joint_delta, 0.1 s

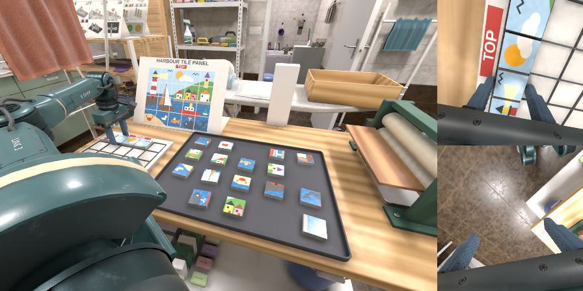R joints -13 131 37 94 -48 103 -153, 380 -338 1098, 0 0 -100, 0 100 0, 110. L joints 88 102 -86 57 -92 92 -104, 202 766 829, -1 1 -100, -85 -52 0, 54. Torso joints 249. Base. Head 49 34. Camera 88 66 1196, 55 62 -56, 75 -66 0

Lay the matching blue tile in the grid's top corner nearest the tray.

L500499516500491513499500
